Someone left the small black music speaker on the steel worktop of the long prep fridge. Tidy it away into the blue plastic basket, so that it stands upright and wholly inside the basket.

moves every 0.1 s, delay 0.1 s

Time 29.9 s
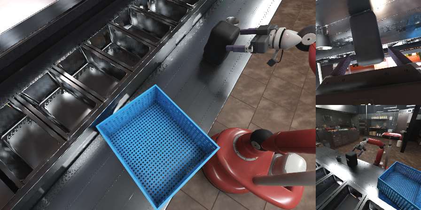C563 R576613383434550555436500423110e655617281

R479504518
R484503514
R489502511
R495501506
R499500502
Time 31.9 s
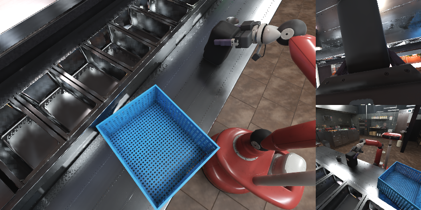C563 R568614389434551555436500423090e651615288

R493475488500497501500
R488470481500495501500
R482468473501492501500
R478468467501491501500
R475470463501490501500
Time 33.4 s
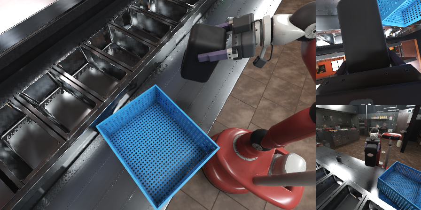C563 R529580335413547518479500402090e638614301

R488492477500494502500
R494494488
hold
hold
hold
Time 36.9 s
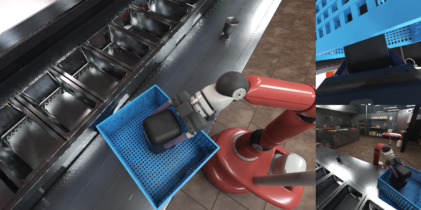C563 R501613284421550466540500408090e630614305

hold
hold
hold
hold
hold
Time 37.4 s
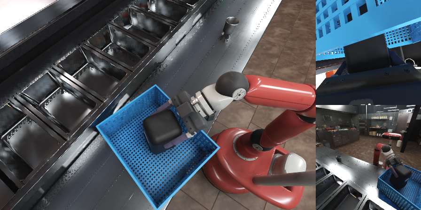C563 R501613284421550466540500408090e630614305

R502498501500500500520
R502499500
hold
hold
hold
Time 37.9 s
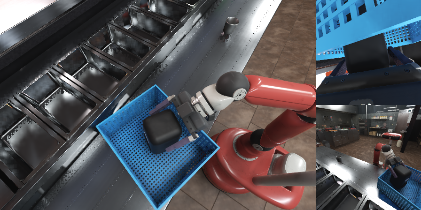C563 R502613284421550466540500408110e630614305

R506497503
R513494506
R522490509
R529487512
R535485515
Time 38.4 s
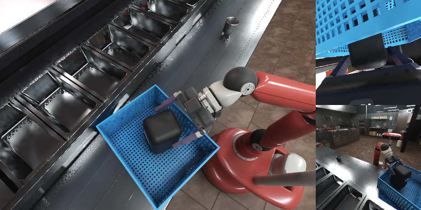C563 R509609287421550466540500408110e636614300

R539485517
R540486517
R537488516
R532492514
R526494511
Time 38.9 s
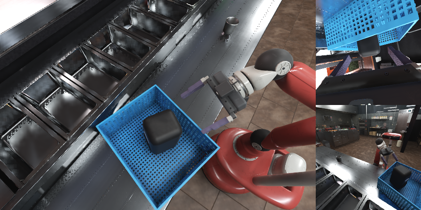C563 R528603296420550466540500408110e647615289

R517496508
hold
hold
hold
R501500501
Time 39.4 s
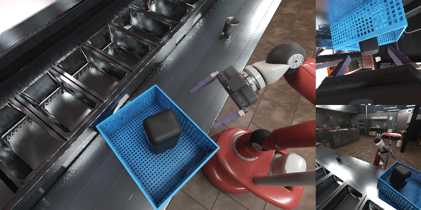C563 R532602297421550466540500408110e649615288

hold
hold
hold
hold
hold
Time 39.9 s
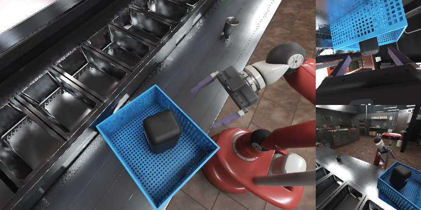C563 R533602297421550466540500408110e649615288

hold
hold
hold
hold
hold
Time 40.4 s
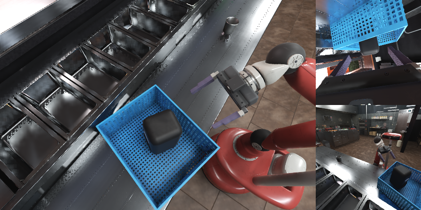C563 R533602297421550466540500408110e649615288

hold
hold
hold
hold
hold
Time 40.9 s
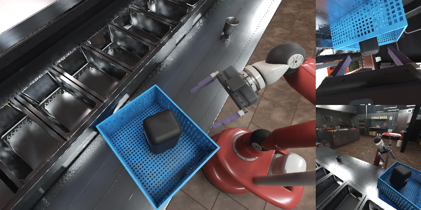C563 R533602297421550466540500408110e649615288

done
